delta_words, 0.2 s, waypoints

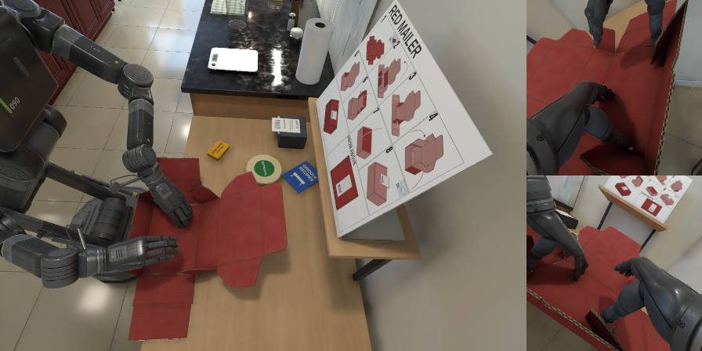R -248 768 259, 43 86 28, 85 -49 20, 96, tips 15 -11 124, 21 104 125, 4 106 125, -12 107 122, -28 104 102. L -245 832 396, 1 100 -1, -73 1 68, 94, tips 16 7 124, 21 -98 126, 4 -105 124, -13 -101 122, -28 -100 104. Base. Camera 1647, 6 82 56, 100 -7 0

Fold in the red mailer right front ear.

R right 15 up 17 near 26 tipnear 4 ccw 3 tipright 4t502498499i501502499m500500501r500500500l500500500 L left 1 down 15 away 5 tipaway 1 tipleft 1 close 15t500490502i500503501m500504502r500501500l500499500 B500500500
